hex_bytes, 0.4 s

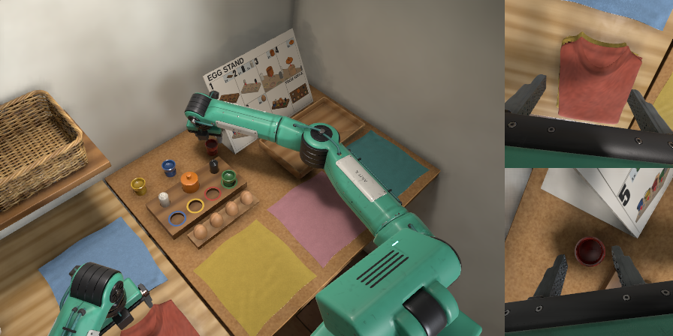R -140 988 910, 6 95 30, 98 0 -19, 60. L -279 901 268, 0 100 -1, 72 0 69, 110. Base. Camera 1070, 1 79 62, 100 -1 0

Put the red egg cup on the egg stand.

7CA7FC94E80080080078B800800800800800800000800800800
